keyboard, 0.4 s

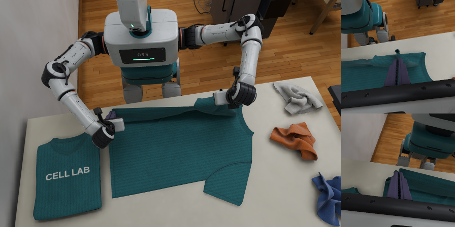R -284 974 499, -11 69 71, 99 0 16, 3. L 199 873 518, -7 88 46, 99 0 16, 5. Base. Camera 1871, -2 89 46, 100 2 0

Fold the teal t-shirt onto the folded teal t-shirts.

R> a2 r19 w11 k2 x2 L> a6 r30 w35 k2 x1
